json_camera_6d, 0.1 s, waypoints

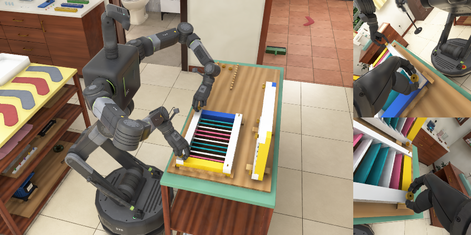R 19 175 1524, 3 78 63, 79 37 -49, 25, tips 15 26 124, 24 64 124, 6 68 125, -10 43 56, -22 42 51. L 125 -57 1807, 3 78 63, 58 -53 62, 27, tips 16 -26 124, 25 -67 125, 7 -69 126, -10 -43 56, -22 -42 51. Base. Camera 1171, -3 -78 -63
{"right": {"position": [0.019, 0.175, 1.524], "rotation": [0.614, -0.510, 0.602, 0.788, 0.368, -0.493], "gripper": 0.025, "thumb": [0.015, 0.026, 0.124], "index": [0.024, 0.064, 0.124], "middle": [0.006, 0.068, 0.125], "ring": [-0.010, 0.043, 0.056], "little": [-0.022, 0.042, 0.051]}, "left": {"position": [0.125, -0.057, 1.807], "rotation": [-0.811, -0.346, 0.471, 0.584, -0.526, 0.619], "gripper": 0.027, "thumb": [0.016, -0.026, 0.124], "index": [0.025, -0.067, 0.125], "middle": [0.007, -0.069, 0.126], "ring": [-0.010, -0.043, 0.056], "little": [-0.022, -0.042, 0.051]}, "base": [0.000, 0.000, 0.000]}

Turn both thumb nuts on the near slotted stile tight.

{"right": {"position": [0.019, 0.175, 1.524], "rotation": [0.249, -0.614, 0.749, 0.968, 0.136, -0.211], "gripper": 0.024, "thumb": [0.015, 0.027, 0.124], "index": [0.024, 0.063, 0.124], "middle": [0.006, 0.067, 0.125], "ring": [-0.010, 0.043, 0.056], "little": [-0.022, 0.042, 0.051]}, "left": {"position": [0.125, -0.058, 1.807], "rotation": [-0.982, -0.094, 0.164, 0.186, -0.624, 0.759], "gripper": 0.027, "thumb": [0.016, -0.025, 0.124], "index": [0.025, -0.067, 0.124], "middle": [0.007, -0.069, 0.126], "ring": [-0.010, -0.041, 0.057], "little": [-0.021, -0.041, 0.051]}, "base": [0.000, 0.000, 0.000]}
